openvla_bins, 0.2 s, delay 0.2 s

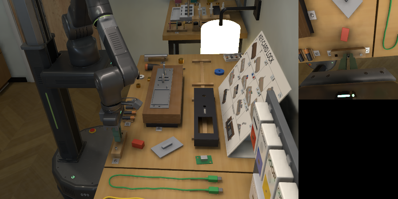R -108 128 1024, 8 82 56, -12 57 -81, 8. Camera 721, -8 -82 -56

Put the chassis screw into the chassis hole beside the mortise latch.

138 101 141 128 128 128 15
